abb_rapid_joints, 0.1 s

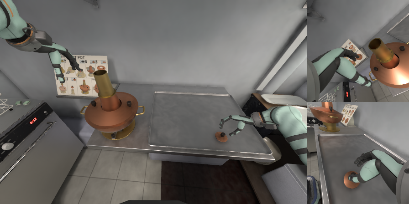R joints 17 57 2 88 128 -96 10, 439 -364 936, -27 45 -85, 85 53 1, 36, tips 13 15 105, 20 64 106, 6 64 106. L joints 93 88 -53 112 120 -105 84, 471 286 1231, 0 0 -100, -100 -4 0, 75, tips 13 5 105, 21 -82 105, 5 -83 105. Torso joints 273. Base. Head 0 37. Camera 129 0 1407, 74 0 -67, 0 -100 0
T_ROB_R: MoveAbsJ [16.9,57.5,2.4,88.1,128.4,-95.7,10.5], vmax, fine, tool0;
T_ROB_R: g_MoveTo 36.2;
T_ROB_R: Set_thumb [12.7,15.0,104.8];
T_ROB_R: Set_index [20.4,63.5,105.5];
T_ROB_R: Set_middle [5.6,64.1,105.6];
T_ROB_L: MoveAbsJ [93.2,87.8,-52.6,112.4,119.8,-104.9,84.0], vmax, fine, tool0;
T_ROB_L: g_MoveTo 74.6;
T_ROB_L: Set_thumb [12.6,4.7,104.8];
T_ROB_L: Set_index [20.5,-82.5,105.2];
T_ROB_L: Set_middle [5.1,-82.7,105.0];
Set_torso [272.6];
Set_base [0.0,0.0,0.0];
Set_head [0.1,36.7];

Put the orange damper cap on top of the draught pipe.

T_ROB_R: MoveAbsJ [16.8,57.2,2.2,88.0,127.9,-95.5,10.1], vmax, fine, tool0;
T_ROB_R: g_MoveTo 36.4;
T_ROB_R: Set_thumb [12.8,14.8,104.8];
T_ROB_R: Set_index [20.4,63.6,105.5];
T_ROB_R: Set_middle [5.5,64.1,105.5];
T_ROB_L: MoveAbsJ [93.3,87.8,-52.7,112.4,119.9,-105.0,84.1], vmax, fine, tool0;
T_ROB_L: g_MoveTo 75.0;
T_ROB_L: Set_thumb [12.7,4.7,104.8];
T_ROB_L: Set_index [20.5,-82.7,105.2];
T_ROB_L: Set_middle [5.0,-82.9,105.0];
Set_base [-0.1,0.2,0.0];
Set_head [0.0,36.8];
